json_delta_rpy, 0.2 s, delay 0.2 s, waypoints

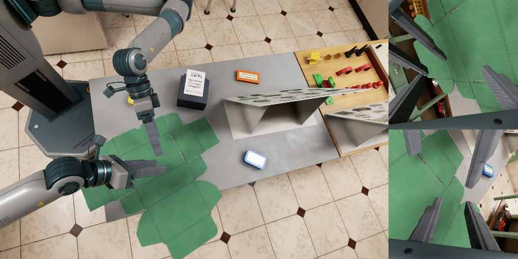R 705 147 115, 43 66 -62, 75 13 65, 42. L 644 199 127, 67 -28 -69, -58 37 -72, 104. Base. Camera 775 119 769, -11 30 -95, 70 70 14

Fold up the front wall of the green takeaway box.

{"right": {"position": {"x": -5.2, "y": 21.0, "z": 1.8}, "rotation": {"roll": -5.1, "pitch": 28.4, "yaw": -19.6}, "grip": 0.27}, "left": {"position": {"x": -52.0, "y": 39.0, "z": -16.4}, "rotation": {"roll": 10.4, "pitch": 29.9, "yaw": 22.1}}, "base": {"forward": 0.6, "left": -0.6, "turn_left": 0.0}}
